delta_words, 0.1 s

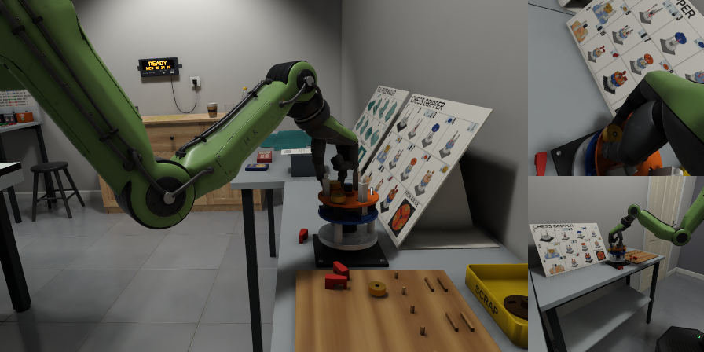R 126 219 706, 2 100 -3, 83 0 56, 13, tips 15 28 124, 15 66 126, 7 45 75, -10 40 67. Base. Camera 352, -1 27 96, 100 5 0

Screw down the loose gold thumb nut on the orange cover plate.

R near 1 tipaway 0 open 4t495498500i505502500m500500500r500500500 B500500500
